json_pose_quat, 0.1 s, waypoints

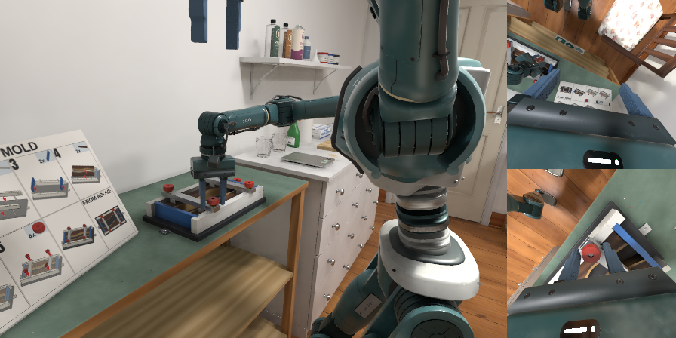R 464 -30 923, 0 0 -100, 79 62 0, 42. L 332 252 1308, 0 0 -100, 0 100 0, 110. Base. Camera 125 728 1262, 28 -92 -28, -95 -30 4
{"right": {"position": [0.464, -0.030, 0.923], "rotation": [0.000, -0.437, -0.900, 0.000], "gripper": 0.042}, "left": {"position": [0.332, 0.252, 1.308], "rotation": [0.000, 0.000, 1.000, 0.000], "gripper": 0.110}, "base": [0.000, 0.000, 0.000]}

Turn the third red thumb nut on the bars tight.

{"right": {"position": [0.464, -0.030, 0.924], "rotation": [0.001, -0.206, -0.979, 0.000]}}
